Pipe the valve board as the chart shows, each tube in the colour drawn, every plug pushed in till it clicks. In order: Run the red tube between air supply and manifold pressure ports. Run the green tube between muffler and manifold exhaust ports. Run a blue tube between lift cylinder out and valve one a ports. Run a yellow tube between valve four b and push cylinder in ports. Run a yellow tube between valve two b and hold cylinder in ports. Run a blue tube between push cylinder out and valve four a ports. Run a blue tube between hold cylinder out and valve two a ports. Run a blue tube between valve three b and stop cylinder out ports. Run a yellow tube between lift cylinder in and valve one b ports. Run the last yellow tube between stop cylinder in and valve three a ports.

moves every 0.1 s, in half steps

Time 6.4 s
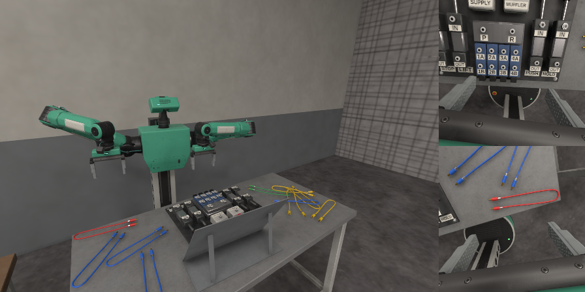C516 R373603469500600500411500455110e289541510 L479611516500600501411500455110e546568579

R501498502 L501498502
R501494502 L501496502
R499486504e503486497 L499486504e499490498
R499474504e503474497 L499474504e499476498
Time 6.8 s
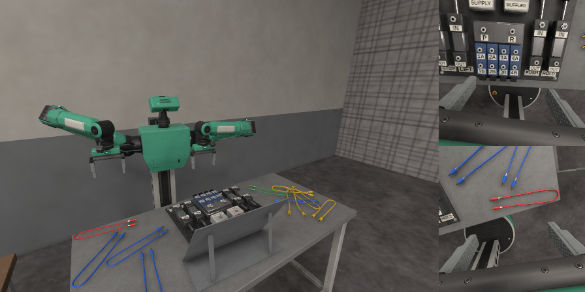C516 R373601469500600500411500455110e289540511 L479609516500600501411500455110e546567579

R499462504e503462497 L499462504e499464498
R501452504e506456498 L501454504e499460498
R501446502e506454498 L501448502e499456498
R501450502e506456498 L501450502e499458498
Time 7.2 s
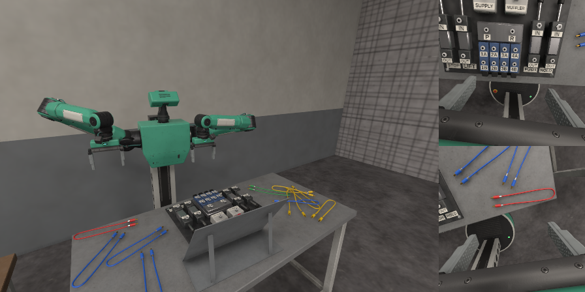C516 R373591469500600500411500455110e289532511 L479599516500600501411500455110e546558579

R501454502e504458499 L501454502e499460498
R501460502e503460497 L501460502e499462498
R501460504e503460497 L501460502e499462498
R499462504e503460497 L499462504e499464498
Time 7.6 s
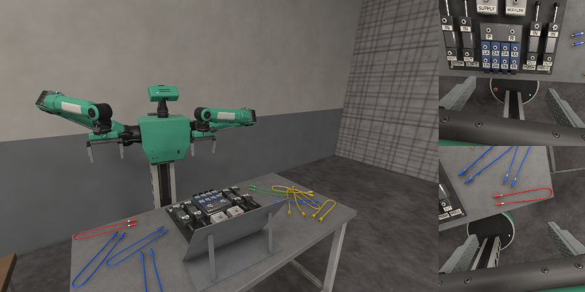C516 R373582469500600500411500455110e289523511 L479591516500600501411500455110e546549579

R499458504e503458497 L499460504e499462498
R501456502e505458496 L501458504e499460498
R501460502e505458496 L501460502e499462498
R501460504e505460496 L501458502e499464498
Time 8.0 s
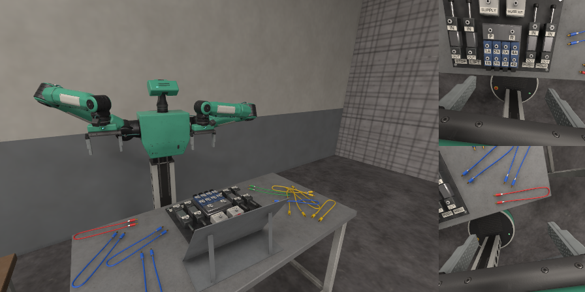C516 R373574469500600500411500455110e289514511 L479582516500600501411500455110e546541579

R501458504e503460497 L501458502e499464498
R499460503e503460497 L501462504e499464498
R499460503e503460497 L499462504e499464498
R501460504e505460496 L499460504e499462498
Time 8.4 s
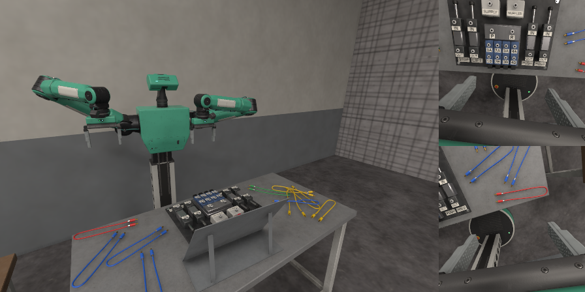C516 R373565469500600500411500455110e289506511 L479574516500600501411500455110e546532579

R501462504e505460494 L501462502e499464498
R501470504e504462492 L501472502e501466497
R501482502e503474495 L501484504e501480497
R499494503
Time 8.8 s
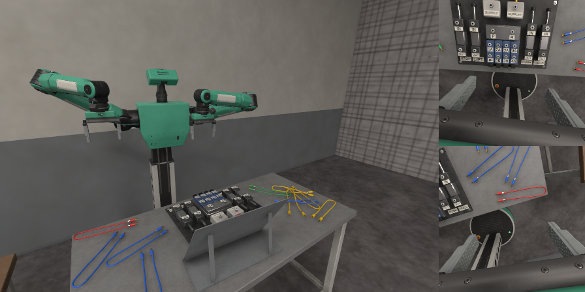C516 R373560469500600500411500455110e289499510 L479569516500600501411500455110e546525579

hold
L499496503
hold
hold
